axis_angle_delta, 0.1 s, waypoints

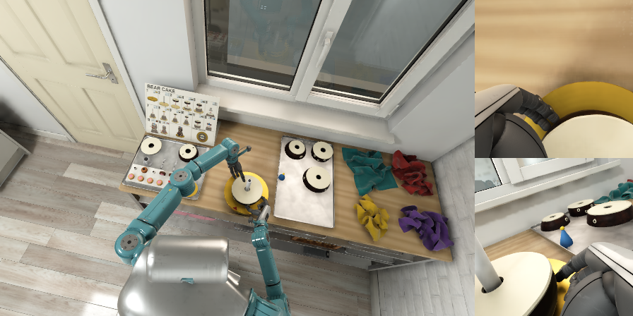R 531 -72 49, 45 72 -53, 85 -53 0, 57, tips 14 -2 124, 15 96 125, 6 44 74. L 605 49 86, -43 -68 -59, -31 -50 80, 71, tips 15 -5 125, 23 -90 126, 6 -90 125. Base. Camera 74 -90 1263, 47 15 -87, 42 -90 7

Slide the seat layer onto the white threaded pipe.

right position: -0.4 -0.5 0.0; rotation: 0.00 0.09 -1.00 0.5; gripper: 5.4; thumb: 0.1 0.1 0.1; index: 0.0 -0.2 0.0; middle: 0.0 0.0 0.0
left position: 0.3 0.3 0.0; rotation: -0.60 0.58 -0.55 0.5; gripper: 6.9; thumb: 0.0 0.0 0.0; index: 0.1 0.1 -0.1; middle: 0.0 0.2 0.0
base: 0.0 0.0 0.0
